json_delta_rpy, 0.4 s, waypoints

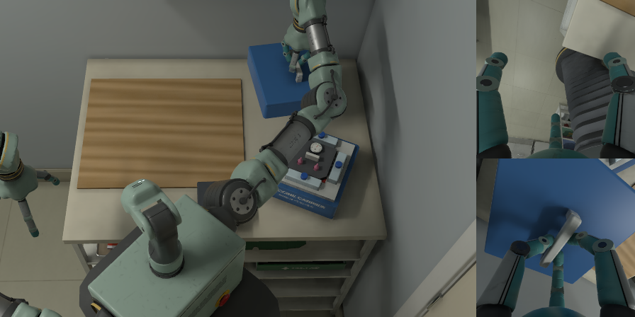R 247 -761 1065, 1 0 -100, 62 79 1, 22, tips 0 -11 148, 18 15 146, -17 15 146. L 448 56 1086, 0 0 -100, 0 -100 0, 142, tips 0 82 147, 71 -41 147, -71 -41 147. Base. Camera -339 267 2362, 32 -43 -84, -76 -65 4

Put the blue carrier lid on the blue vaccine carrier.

{"right": {"position": {"x": -83.6, "y": 65.4, "z": 18.5}, "rotation": {"roll": 0.1, "pitch": 0.6, "yaw": 24.9}, "grip": 0.13, "thumb": {"thumb_x": 0.0, "thumb_y": 23.9, "thumb_z": -14.2}, "index": {"index_x": 2.4, "index_y": -12.4, "index_z": -1.6}, "middle": {"middle_x": -0.4, "middle_y": -13.6, "middle_z": -2.5}}, "left": {"position": {"x": 0.7, "y": 0.4, "z": -0.4}}, "base": {"forward": -0.1, "left": -0.1, "turn_left": 0.0}}
